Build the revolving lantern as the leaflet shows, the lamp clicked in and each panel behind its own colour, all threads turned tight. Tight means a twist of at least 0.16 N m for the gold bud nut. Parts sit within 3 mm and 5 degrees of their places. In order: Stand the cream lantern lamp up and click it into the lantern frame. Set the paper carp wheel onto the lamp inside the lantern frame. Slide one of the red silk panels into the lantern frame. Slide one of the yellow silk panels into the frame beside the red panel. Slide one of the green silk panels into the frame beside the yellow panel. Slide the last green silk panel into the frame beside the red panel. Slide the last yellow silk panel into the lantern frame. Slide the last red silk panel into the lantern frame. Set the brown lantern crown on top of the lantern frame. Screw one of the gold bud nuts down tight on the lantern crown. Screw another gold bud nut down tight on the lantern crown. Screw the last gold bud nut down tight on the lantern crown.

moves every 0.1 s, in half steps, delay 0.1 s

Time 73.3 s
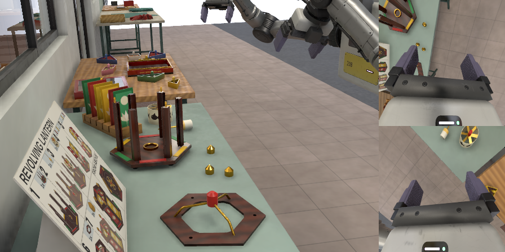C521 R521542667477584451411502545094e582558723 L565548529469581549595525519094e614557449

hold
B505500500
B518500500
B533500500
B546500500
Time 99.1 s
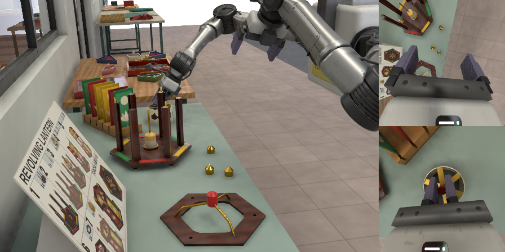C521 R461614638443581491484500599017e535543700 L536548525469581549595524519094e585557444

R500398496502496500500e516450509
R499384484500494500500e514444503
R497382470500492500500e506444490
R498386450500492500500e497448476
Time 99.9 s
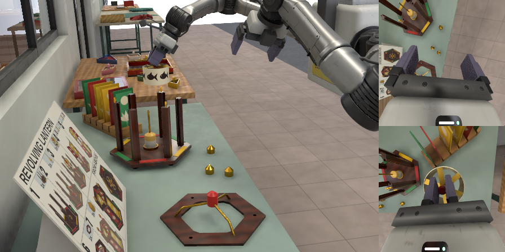C521 R461571622444581486475500597017e536523693 L536548525469581549595524519094e585557444

R494456382500494500500e465470409
R496462380500494500500e470474405
R497464378500494500500e474480401
R497468376498492500500e476486395
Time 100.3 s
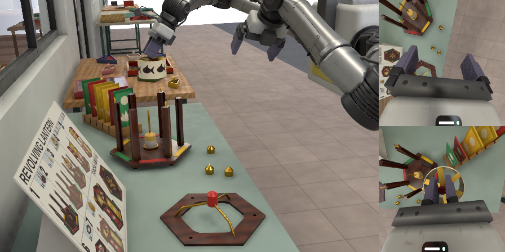C521 R460560597445582484471499596017e528516674 L536548525469581549595524519094e585557444

R495478378498492500500e480492395
R496502386500492502500
R498530398500492502500
R497564420500492502500
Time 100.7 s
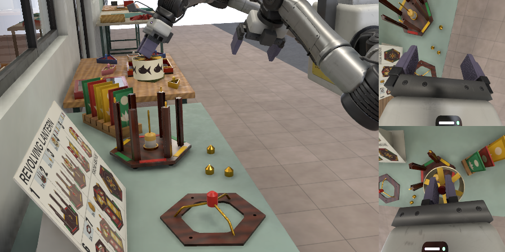C521 R459556571446582480466500594017e524514651 L536548525469581549595525519094e585557444

R498590444500492500500
R499598472500492500500
R500592490
R500568498500498500500
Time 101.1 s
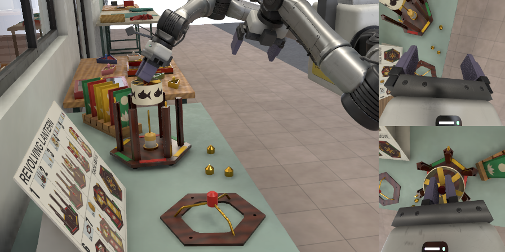C521 R459573557447582477460499592017e520524640 L536548524469581549595524519094e585557444

R500542500
R500518500
hold
hold
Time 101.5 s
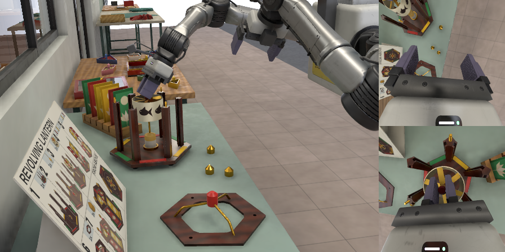C521 R459584557447582477459500591017e518529639 L536548525469581549595524519094e585557444

hold
hold
R500512500
R502526502498500500500e498506500
R502532500
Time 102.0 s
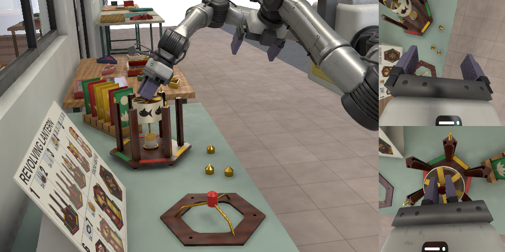C521 R459586557447582477459500591017e518530639 L536548525469581549595524519094e585557444

R500530500
R500528500
R500524500
R500520500
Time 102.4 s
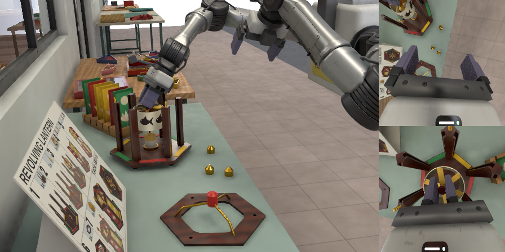C521 R459592557447582476459500591017e518532639 L536548525469581549595524519094e585557444

R500516500
R500508500
hold
hold
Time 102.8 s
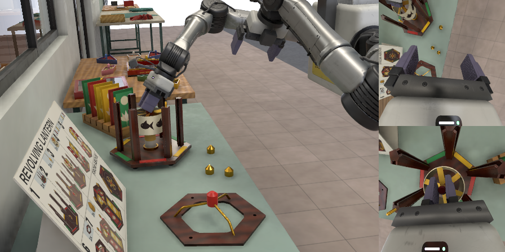C521 R459595557447582476459500591017e517534639 L536548525469581549595524519094e585557444

R500500500500500500523
hold
hold
hold
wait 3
